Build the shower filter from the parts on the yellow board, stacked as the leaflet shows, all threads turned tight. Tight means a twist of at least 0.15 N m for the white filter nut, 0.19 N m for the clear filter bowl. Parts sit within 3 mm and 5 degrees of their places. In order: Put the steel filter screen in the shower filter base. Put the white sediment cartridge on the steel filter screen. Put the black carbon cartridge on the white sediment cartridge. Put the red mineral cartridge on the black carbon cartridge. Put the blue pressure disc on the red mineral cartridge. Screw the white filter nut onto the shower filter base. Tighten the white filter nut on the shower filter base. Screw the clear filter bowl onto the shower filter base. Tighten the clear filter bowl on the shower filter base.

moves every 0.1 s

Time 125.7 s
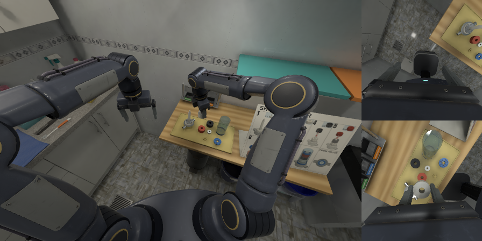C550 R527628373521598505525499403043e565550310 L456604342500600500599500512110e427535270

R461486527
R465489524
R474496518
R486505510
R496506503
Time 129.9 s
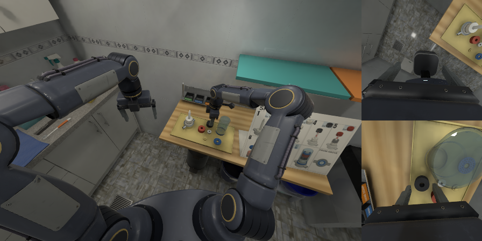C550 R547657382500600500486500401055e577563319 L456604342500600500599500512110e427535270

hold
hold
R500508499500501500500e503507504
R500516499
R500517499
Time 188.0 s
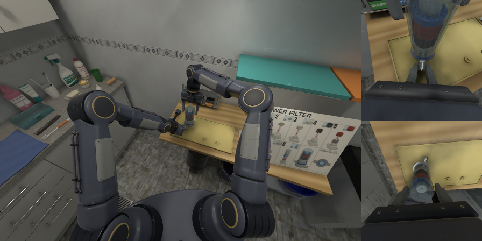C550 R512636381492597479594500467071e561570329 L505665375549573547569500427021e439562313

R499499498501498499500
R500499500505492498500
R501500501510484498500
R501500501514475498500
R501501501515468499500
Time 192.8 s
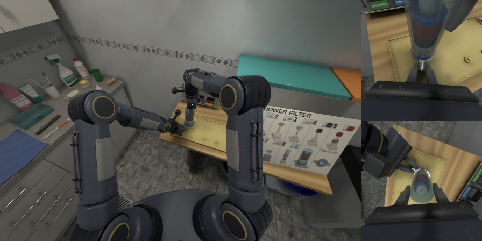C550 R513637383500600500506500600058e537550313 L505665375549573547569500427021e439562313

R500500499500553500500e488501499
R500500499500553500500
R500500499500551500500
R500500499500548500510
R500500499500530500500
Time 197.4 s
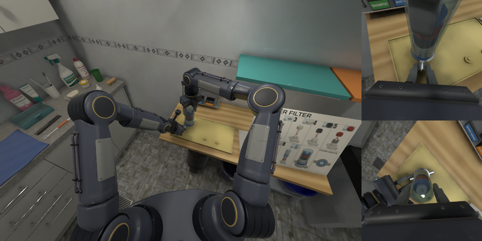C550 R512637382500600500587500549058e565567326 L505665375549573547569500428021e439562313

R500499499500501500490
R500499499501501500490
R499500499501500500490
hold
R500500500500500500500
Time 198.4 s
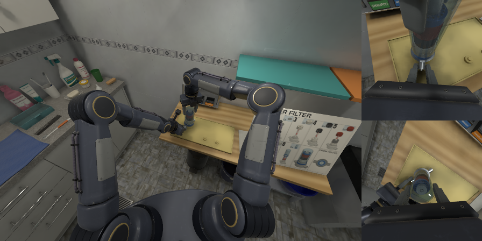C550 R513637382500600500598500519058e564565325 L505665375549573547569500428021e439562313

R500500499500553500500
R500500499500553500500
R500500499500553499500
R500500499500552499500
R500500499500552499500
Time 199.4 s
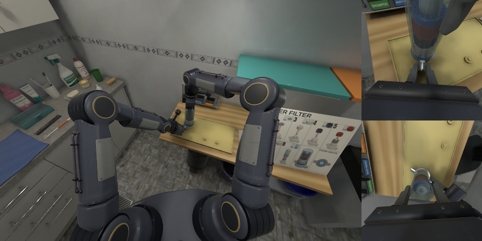C550 R512638383499600500478500402058e556557320 L505665375549573547569500427021e439562313

R501500498500553499500
R500500498499553499500
R500500498499552500500
R500500498499552500500
R500500498499553500500
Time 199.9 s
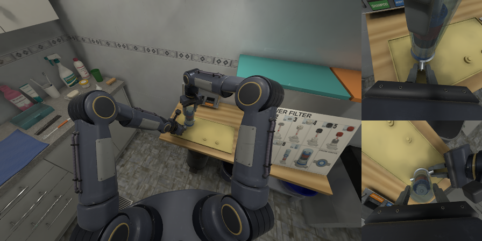C550 R512638383500600501406500465058e550554318 L505665375549573547569500428021e439562313

R500500498499553500500
R500500498499553500500
R500500498500553500500
R499500498500552500500
R499500498499552500500
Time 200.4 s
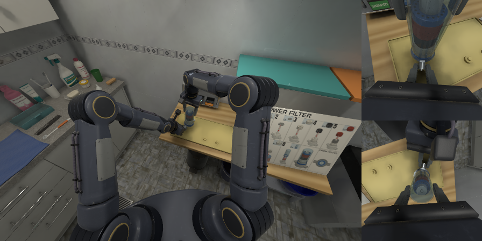C550 R513638383500600501419500559058e544552315 L505665375549573547569500428021e439562313

R499500498499554500500
R499500498500552500500e491499498
R499500498500551500500
R499500498500553500500
R499500498500553500500
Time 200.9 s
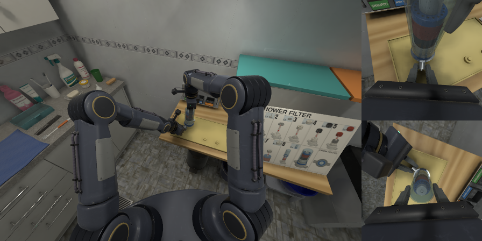C550 R513638383500600500506500600058e537550314 L504665375550573547569500428021e439562313

R499500499500552500500
R499500499500553500500
R499500499500553500500
R500500499501549500510
R500500499501532500500
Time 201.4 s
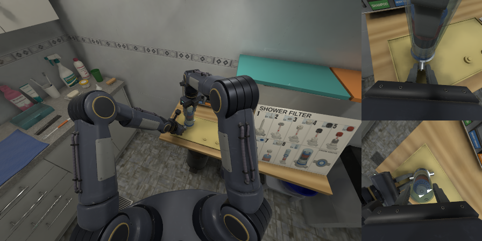C550 R512638382500600500585500552058e530550311 L505665375550573547569500428021e439562313

R500500499500512500500
hold
R500499499
hold
hold
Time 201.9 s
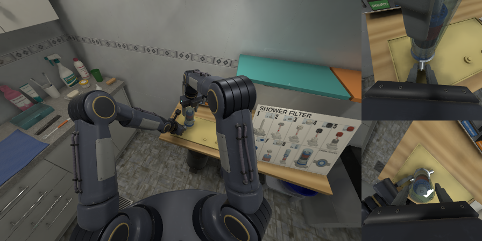C550 R512638382500600500590500543068e529550311 L505665375549573547569500428021e439562313

hold
hold
R500499499500478500500
R500499499500456500500
R501499499500448500500
R500500499500448500500
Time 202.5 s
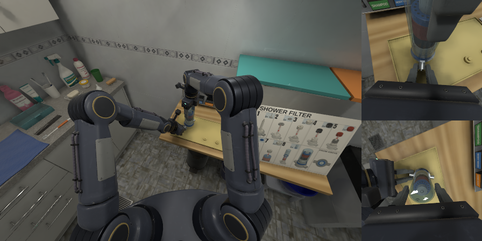C550 R512638382500600500549500587068e533550312 L505665375549573547569500428021e439562313

R500499499500448500500
R500499499500448500500
R500499499500448501500
R500500499500448501500
R500499499500447500500
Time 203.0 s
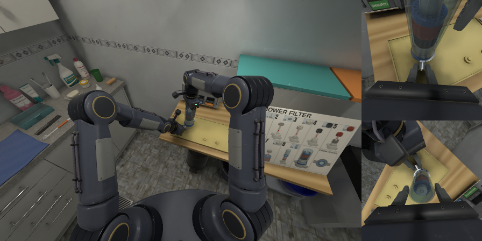C550 R512638382500600500454500589068e540551314 L505665375549573547569500428021e439562313

R500499499500447500500
R500499499500448500500e515506507
R500499499500447500500
R500499499500447500500
R500500499500447500500
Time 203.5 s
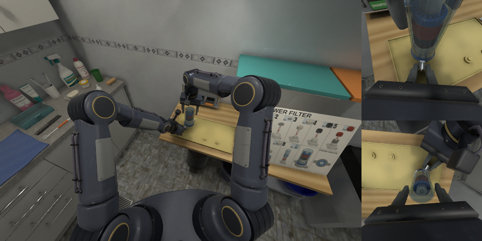C550 R512638383500600500402500520068e547553317 L505665375549573547569500428021e439562313

R500500499500449500500
R499499498500449500500
R499499499500448500500
R500500499500447500500
R500499499500448500500
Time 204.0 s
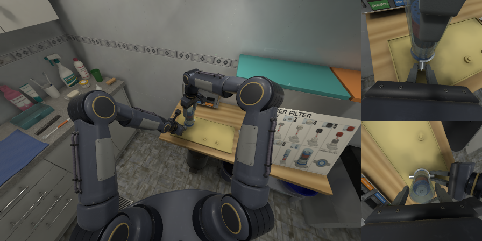C550 R512638383500600500437500422068e553556319 L505665375549573547569500428021e439562313

R500499498500452500460
R500499499500470500460
R500499499500489500460
hold
hold
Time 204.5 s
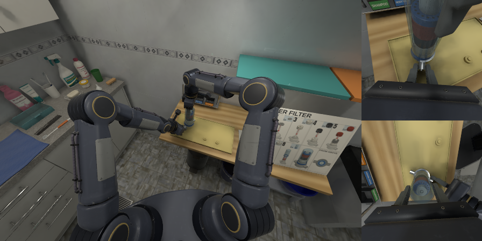C550 R513638383500600500470500405059e555557320 L505665375549573547569500428021e439562313

R500500499500501500460
R500500499500501500490
R500500499500500500490
R500500499500500500490
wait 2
R500500499501523500500
R500500499501545500500
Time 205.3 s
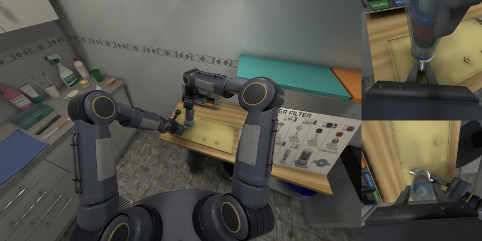C550 R512638383500600500457500410058e554557320 L505665375549573547569500428021e439562313

R500500499500554500500
R500500499500554500500
R500500499500554500500
R500500499500554500500e491497498
R500500499500554500500
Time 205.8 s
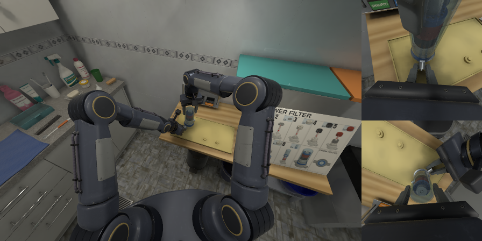C550 R513638383500600500401500489058e549554318 L505665375549573547569500428021e439562313

R500500499500554500500
R500500499500554499500
R500500499500554499500
R500500499500555500500
R500500499500553500500
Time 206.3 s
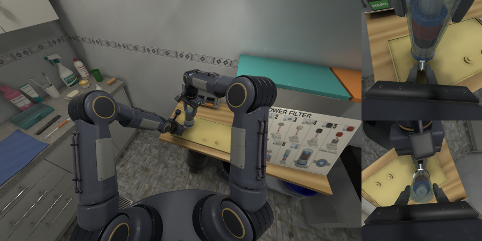C550 R512638383499600500439500579058e542551315 L505665375549573547569500428021e439562313

R500500499500541499500
R500500499500529499500
R501500498500523500500
R501500498500522500500
R500500499500522500500
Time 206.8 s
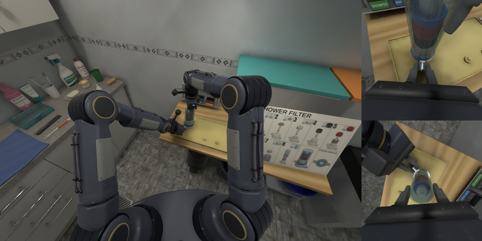C550 R512639383499600500493500600058e538550314 L505665375549573547569500427021e439562313

R500500499500523499500
R500500499500523499500
R500499499500499500500 L500499499500500500500
hold
hold
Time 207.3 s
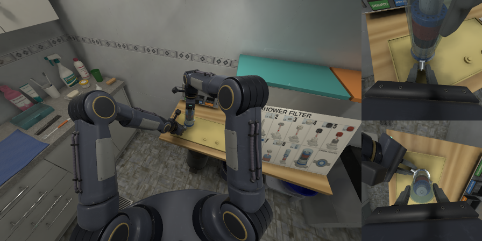C550 R512639383500600500511500599058e536550313 L505665375550573547569500428021e439562313

hold
hold
R500499499500508500500
R500499499500515500500
R500499499500513500500
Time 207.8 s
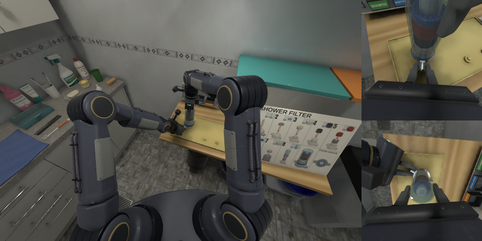C550 R512639383500600500522500598058e536550313 L505665375550573546568500427021e438562313

hold
hold
R500499499500501500518 L500499499500499500515
hold
hold
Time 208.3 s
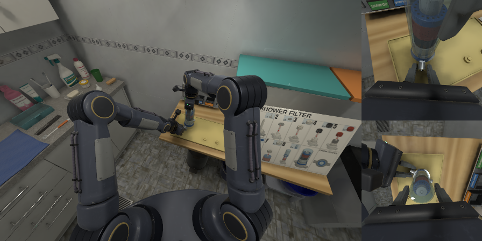C550 R512639383500600500524500597066e535550313 L505665375550573546568500427027e438562313

hold
R499497498 L499498498
R499487498 L496491495
R500474499 L492482492
R500462499 L488473488
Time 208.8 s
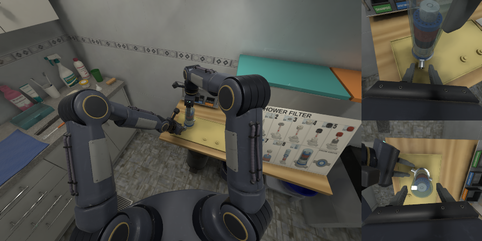C550 R512631383500600500525500597076e536549312 L502660373550573547569500427036e436559311

R500457499 L486467485
R500463499 L486464485
R500475499 L487466487
R500489499 L491475491
R501496499 L494483494
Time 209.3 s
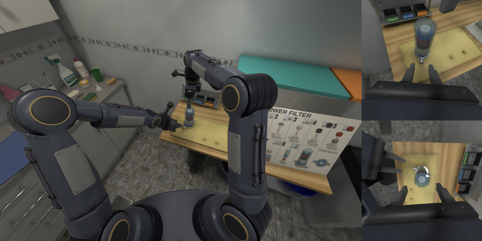C550 R512617383500600500525500597076e537546309 L496644367550573547569500427036e425550298

L498493496
hold
L500499499
hold
hold
hold
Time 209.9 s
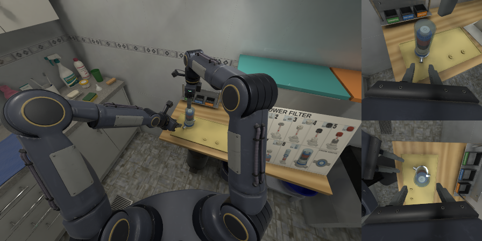C550 R512617383500600500525500597076e537546309 L495643367550573546569500427036e424549297

hold
hold
hold
hold
hold
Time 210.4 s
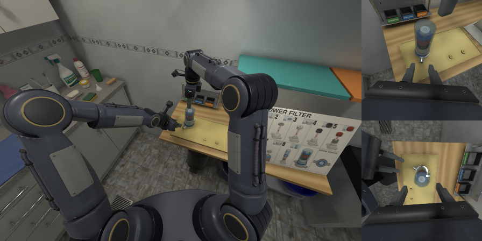C550 R512617383500600500525500597076e537546309 L495643367550573546569500427036e424549297

done
